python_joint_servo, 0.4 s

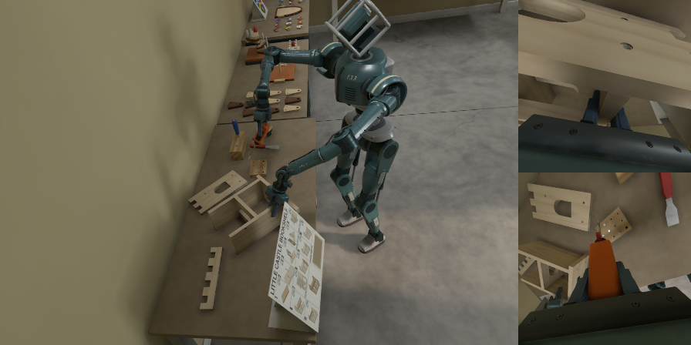R joints 100 40 -103 99 88 -67 -69, 524 -141 266, 25 16 -96, -74 -61 -29, 42. L joints 84 23 -120 55 75 -42 -118, 680 240 106, 49 11 -87, -21 98 0, 18. Torso joints 493. Base. Camera 969 1292 1386, -19 -71 -68, -90 40 -17
right.servo_j([1.740, 0.701, -1.803, 1.731, 1.539, -1.162, -1.207])
right.gripper.move(0.042)
left.servo_j([1.472, 0.398, -2.099, 0.966, 1.306, -0.725, -2.062])
left.gripper.move(0.018)
torso.move(0.493)
base.move(0.000, 0.000, 0.000)

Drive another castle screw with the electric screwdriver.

right.servo_j([1.719, 0.531, -1.872, 1.952, 1.192, -1.169, -0.901])
right.gripper.move(0.032)
left.servo_j([1.475, 0.402, -2.099, 0.973, 1.306, -0.726, -2.062])
left.gripper.move(0.000)
